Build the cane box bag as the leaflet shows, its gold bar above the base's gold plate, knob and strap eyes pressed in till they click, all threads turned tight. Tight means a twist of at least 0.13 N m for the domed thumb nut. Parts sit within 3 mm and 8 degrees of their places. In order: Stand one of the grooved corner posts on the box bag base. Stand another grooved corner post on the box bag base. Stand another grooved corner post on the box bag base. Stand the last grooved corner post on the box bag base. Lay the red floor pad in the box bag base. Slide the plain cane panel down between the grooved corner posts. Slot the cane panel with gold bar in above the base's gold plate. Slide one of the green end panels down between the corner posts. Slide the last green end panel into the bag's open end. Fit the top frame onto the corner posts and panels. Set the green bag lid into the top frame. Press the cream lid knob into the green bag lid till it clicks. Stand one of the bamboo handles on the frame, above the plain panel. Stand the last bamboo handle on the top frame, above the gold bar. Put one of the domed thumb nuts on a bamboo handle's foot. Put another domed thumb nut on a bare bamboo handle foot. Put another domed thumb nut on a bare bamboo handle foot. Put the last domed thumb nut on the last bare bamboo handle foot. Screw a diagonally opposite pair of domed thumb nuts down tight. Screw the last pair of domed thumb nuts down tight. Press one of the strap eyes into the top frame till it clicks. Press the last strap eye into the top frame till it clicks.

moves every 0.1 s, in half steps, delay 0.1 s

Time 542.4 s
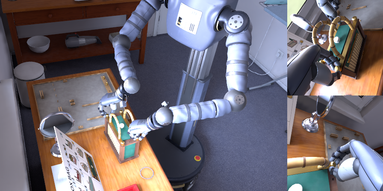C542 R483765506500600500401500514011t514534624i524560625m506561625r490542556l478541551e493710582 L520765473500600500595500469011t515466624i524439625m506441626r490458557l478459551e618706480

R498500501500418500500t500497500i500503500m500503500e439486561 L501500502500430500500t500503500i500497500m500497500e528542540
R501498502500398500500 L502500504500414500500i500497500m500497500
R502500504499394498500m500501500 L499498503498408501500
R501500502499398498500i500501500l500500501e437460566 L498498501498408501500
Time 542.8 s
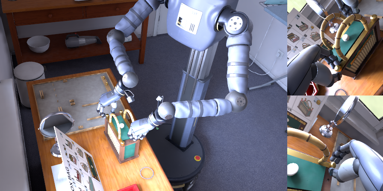C542 R483765506500600501410500456017t514531624i524563625m506564625r490541557l478541551e480706596 L520765473500600501598499520017t515469624i524436625m506438626r490459557l478460552e623716490

R500500500499404498500t500499500i500501500r500499504l500500503 L497500499499410498500i500501500m500499500r500500501
R500498500499420498500t501498500i500501500m500501500l500499503 L499502498499406498500t500501500i500501500m500498499r500500504l501501502
R500498500497440499500i500501500r500498504 L498500501497404499500t500502500r500501504l501501505
R500498500497466499500r499501504l501498504 L499498503497436499500r500500506
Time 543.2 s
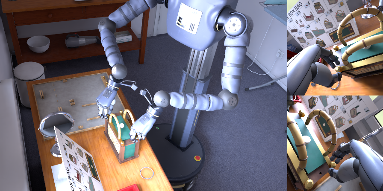C542 R483765506500600501455500411019t515530624i524564625m506564625r491540561l478541554e471698604 L520765473500600501562499578018t515470624i524436625m506436625r490460560l478460554e614726505

Rr499501504 L501498502497476499500i500499500r500500504l500500503
Rr500501503 L502502499499496498500r500499503l500500502
Rr500500502l500500502 Lr500500502l500500502
hold
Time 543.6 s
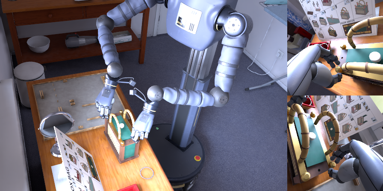C542 R483765506500600500464500407020t515529624i524564625m506564625r490540565l479539558e470697605 L520765473500600500546500589021t515471624i524435625m506435625r490459565l478461558e611726508

hold
Rt500504500i500495500m500496500 Lt500497500i500504500m500504500r500500501
R501500502500498500500 L498498501500498500500
Rt500504500i500495500m500496500 L500500500i500504500m500504500
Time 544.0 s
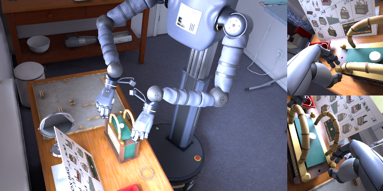C542 R482765506500600500464500407016t515531624i524562625m506562625r490540566l478539559e470697605 L520765473500600500546500589017t515470624i524437625m506438625r490460566l478461559e611726508

R500500500500500500500t500503500i500495500m500496500 L500500500500500500500t500497500i500505500m500504500
Rt500499500i500499500m501500500 L500500500500502500500t500502500m500504500
R500500500500506500500t500504499i499498499m500499499r500500499 L500500500500508500500i500501500m500504500
R500500500500522500500t501509497i499497498m500497498r500500497l501500497e508510492 L500500500500544500500t500498500i499501500m501500500
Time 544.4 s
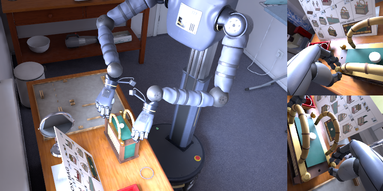C542 R482765506500600500464500407013t515532624i524559626m507561625r490540566l478539559e471698605 L520765473500600500546500589013t515470624i524441626m506442625r490460566l478461559e611726507

R500500500500544500500 L501500502500582500500t500493499i499503499m500501499r500500499
R502500499500568500500t501506498r500500497 L504498498501594502500t501489498i499506498m500503498r500500497l501500497
R501500497501586502500r500500497l501500498e545538457 L504498498501590502500t501490497m500504498
R501500497501596502500t501506498i499496499l500500498 L502498499501590502500i499507498m500504498r500500497
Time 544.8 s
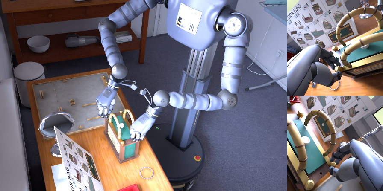C542 R483765506501600500431500428011t515534624i524559625m507560625r490540562l479539556e477704600 L520765473501600500587500550010t516466624i524441626m506442625r490460564l479461557e621719494

R502498499500602500500t501508498m499496499r500500497l500500498 L501498497502592499500t499492497r500500497l501500498
R500498500500604500500t502510498i499496499l500501498e569526423 L501498497502592499500r500500497l500500498
R500500500503600501500r500501497l500501498 L501498497501586502500r500500497l500500498
R503500501503564501500t502510497i499495498m500496498l500501498 L501496497502554504500r500500497l500500498
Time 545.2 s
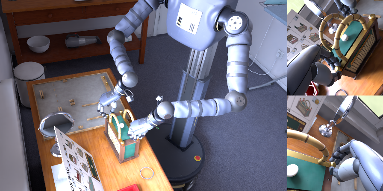C542 R482765506501600499400500495010t515534624i524558625m506559625r490540559l479540553e491710584 L520765473501600499599499484009t516466623i525441626m506443625r490460561l479461555e619708482

R503500501503524501500r500501498 L501496497501520502500
Lt499493498r500499498l500499498
Ri499495499r500501499l500501499
Rt501508498i499496499m500497499 Lt499494499i498506498m500503499
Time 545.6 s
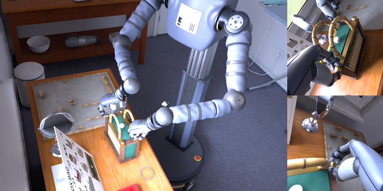C542 R483765506500600500401500515010t516534624i524558625m506559624r490541557l478541552e494710581 L520765473500600500595500469009t516466623i525441626m506442625r491459558l479460552e618707481

Rt500503499i500498499m500499499 Lt500498499i499502499m500501499l500500501
R501498502500494500500t500499500i500501500m500501500r500499500l500499501 L502498499500496500500t500501500i500499500m500499500r500501501l500501501
R498498501500460500500t500498500i500502500m500502500 L500498500500466500500t500502500i500498500m500498500
R498500501500422500500t500497500i500503500m500503500e443488559 L501498502499434498500t500503500i500497500m500497500
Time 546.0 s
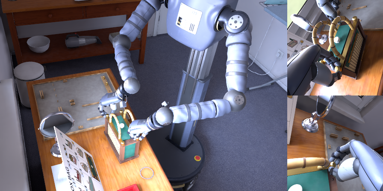C542 R483765506500600501400500509012t516533624i524559625m506560625r490541557l478541552e492710584 L520765472500600500596500473012t516467624i525439626m506441625r491460558l478460553e620708482

R499500503497402499500i500503500m500503500 L502500504499416498500t500503500m500497500e525538537
R502498504499396498500m500502500 L499500503500410500500t500501500
R501498502499398498500i500502500r500500502l501500501e437462566 L497500503501408502500t500499500i500499500
R500500500499404498500t500499500l501499504 L498500501500408500500i500498500m500498500r500500501l501500501
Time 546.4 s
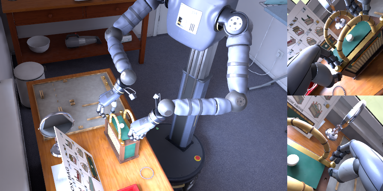C542 R483765506500600501419500441018t516530624i524562625m506563625r490541557l478540552e477704599 L520765473500600500594500534017t516470624i524437626m506438625r491460558l478461553e622717492

R499498498497420499500i500502500m500501500r500500504l500499503 L500502500499406498500t500501500i500498500m500498500r500500503l501500503
R500498500497438499500r500499504 L500500500497404499500r500500503l500500503
R500498500499462498500l500500502 L499500503497432499500r499500503l500500503
Rm500501500r500500502 L500502504499472498500r500500502
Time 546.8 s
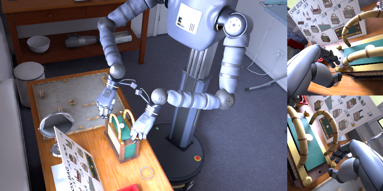C542 R482765506500600500461500408020t515530624i524564625m506564625r490540562l478539555e471698605 L520765473499600500551500586020t516471624i524435626m506436625r491460561l479461556e612726506

Rm500501501r500500502 Lm500499500r500500502l500500502
Rr500500502l501500502 Lt499501500r500500502l500500502
Rr500500502 Lt499501501i499500500
Ri499500500r500500502l500500502 Lr500500502l500500501
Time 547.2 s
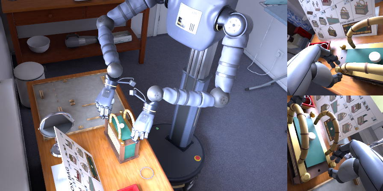C542 R483765506500600500463500407021t515530624i524565625m506565625r490540564l479539558e471698605 L520765473500600500546500589021t515471624i524435626m507435625r490460564l478461558e611726506

Rt500504500i499496500m500495500 Lt500496500i500507499m500504500l500500501
R501500502500498500500l500500501 Lt500494500
Ri500496500m500494499 L500500500500498500500i500506500m500504501
Rt499503500i500496500m500494500 Lt500501500i500505500m500504500
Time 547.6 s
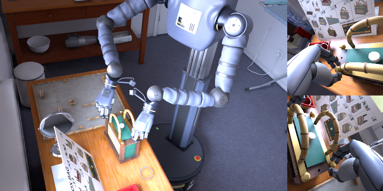C542 R483765506500600500464500407014t515533624i523562625m506561626r490540566l478539559e471698605 L520765473500600500546500589013t515468625i524441625m506439625r490460566l478461559e611726506

Rt499500500i500499500m500499500 L500500500500500500500t500501500i499499500m500505500
R500500500t500505498i500499499m500498498r500501499l500500499 L500500500m500506500
R500500500500508500500t501509497i499497498m500497497r500500497l500500497 L500500500500518500500t500496499i499503499m500501499
R500500500500528500500t502511497i499496499m500495498l501500497e509512492 L501500502500556500500t501490498i499507499m500502498r500499498l501500499
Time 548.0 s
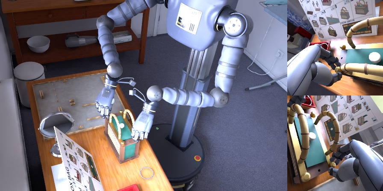C542 R482765506500600500463500407012t515533624i524560625m506560625r490540565l478539559e471698605 L520765473500600500547500588013t515469625i523440625m507442626r490460566l478461559e612726506

R502498499500552500500t501510497i499496499r500500497 L503500501500586500500t501492498i500505499m500501498r500500497l501500497
R501498497501574502500i499495499r500500497l501501498 L502498499501594502500m500503499
R501500497501590502500m500495498l500500498e549540453 L502500499503592501500t500493498i499506498m499504498r500500497l500500497
R499500498498600501500r500500497l500500498 L502500499502592499500t500492497r500500497
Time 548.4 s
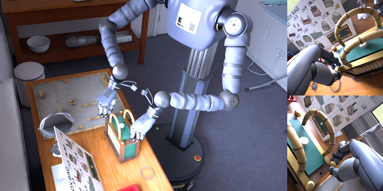C542 R483765506500600500427501431011t515534624i523560625m506559625r491540561l479540555e478705598 L520765473501600500589500545010t516467624i524442626m507441625r491460563l479461557e622717491

R499500498498604501500l500500498 L502500499502592499500t500491497i498507498m500505498r500500497l501499498
R500498500501604502500t503510497i500497499r500500497l500501498e568522421 L502500499503590501500t501490497i498508497m500505498r500500497l501499498
R500498500503590501500 L501498497501578502500t501490497l500499498
R500500500503552501500 L501498497501544502500r499499498l500500498
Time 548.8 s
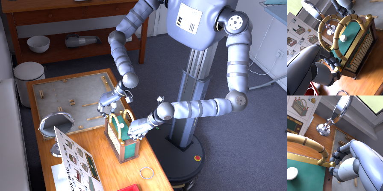C542 R483765506500600499400500500010t515534624i524559625m506559625r491540558l479540553e492710584 L520765473501600500598499480009t515466624i524442626m506442625r491460559l479460554e619707481

Rr499501499l500501498 Ll500499498
Rt502509498
Rt502507498i499498499m500498499r499502499 L501498502r500499499l500499499
Lt500491498i499507498m500504499
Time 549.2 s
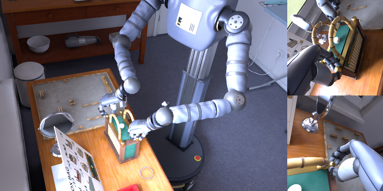C542 R483765506500600500401500514010t515534624i524559625m506558625r490541557l478541551e494711582 L520765473500600500595500469009t515466624i524442626m506442625r490459558l479459552e618707481

Rt501503499i500499500m500499500r501500500 Lt500496499i499503499m500502499
R500498500500496500500t500499500i501500500m500501500r500499501 L501498502500498500500t500501500i500499500m500499500r500501501
R498498501500464500500t500498500i500502500m500502500 L501498502500470500500t500502500i500498500m500498500e515516515
R498500501500422500500t500497500i500503500m500503500l500500501 L501500502500432500500t500503500i500497500m500497500e528538536
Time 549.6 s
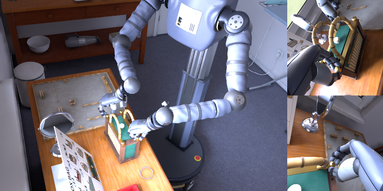C542 R483765506500600500401500510013t515532624i524560625m506559625r490541557l478541551e491710584 L520765473500600500596500472012t515468624i524441626m506441625r490459557l478458551e619708482

R501500502500400500500m500503500 L502500504500412500500t500504500i500496500m500496500
R502500504499394498500i500502500m500502500e430470576 L499498503500408500500t500502500
R501498502499396498500m500503500r500500502l501498502 L498498501497410499500
R500500500499404498500i500501500r500500504l500499503 L497500499497410499500i500498500
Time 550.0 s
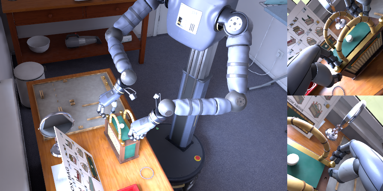C542 R483765506499600501419500441018t515530624i524563625m506562625r490541558l478541552e477704599 L520765473500600501594500535019t515471624i524437626m506437625r490460558l478458551e622718493

R500500500499420498500t500499500i500501500l501498504e456458539 L497502499499406498500i500498500m500499500r500500503l500502503
R500498500499438498500r500501504l501499505 L498502501499404498500r500500504l500501503
R500498500497464499500r500501504 L501500502497432499500r500501503l501502504
R500500500497486499500r500500502l500500503 L501500502497472499500r500500502l501501505
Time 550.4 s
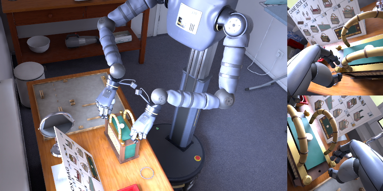C542 R482765506499600500461500408020t515529624i524564625m506564625r490541563l479539557e471698605 L520765473500600501551499586020t515471624i524435626m506436625r490460561l478460554e612726507

Rr500500502 Lr500500502
Rr500499501 Lr500500502
Rr500499501 L500500500r500500502l500500501
Lr500500502l500500501
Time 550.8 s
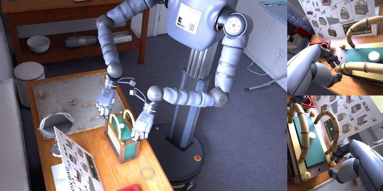C542 R483765506500600500464500407020t515529624i524564625m506564625r490541565l479539559e470697605 L520765473500600500546500589020t515471624i524435626m506436625r490460564l479461559e611726507

Rt500504500i500496500m500496500r500500501 L498498501500500500500t500495500i500507500m500505500r500499502
R501500502500498500500 L498500501500498500500
Ri500496500m500496500 L500500500i499507499m500505500
Rt500503500i499500500m500496500 Lt500501500i499507499m500506500
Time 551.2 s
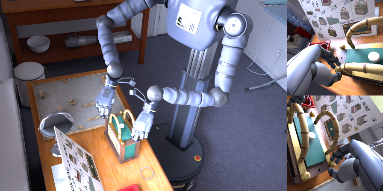C542 R482765506500600500464500407014t515532624i524562625m506561625r490540566l479539559e470697605 L520765473500600500545500589013t515468624i524441626m506440626r490460566l479461559e611726508

Rm500501500 Lt500498499i499503499m500502499
Rt500503501m500501500 Lt501492498i499504499m500502498r500500499l500500499
R501498502500508500500t500501499i500497499m500498499 L501500502500516500500t501487496i499504498m500503497r500500497l500500497
R500498500500528500500t500505498i500495499m500495498r500500497l500500498 L501500502500556500500i499505498m500505498l501500497
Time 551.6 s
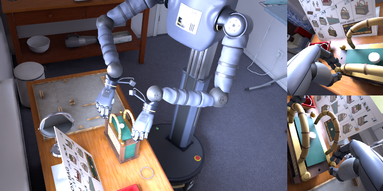C542 R482765506500600500464500407013t515534625i524562626m506561625r490540566l479539559e471698605 L520765473500600500547500588011t515468624i524442626m506441625r490460565l479461559e612726507

R502500499502552499500m500495499l501500497 L502500499500586500500i499506498r500500497
R504500498502574499500t500506498i499495499r500500497e536536467 L503498497501594502500r500500497l501499498
R502500499501590502500t501506498r500500497l501501497 L503498497503592501500l500500498
R500500500501600502500t502507498m499496498r500500497 L502500499502592499500i499507498r500500497l500500498
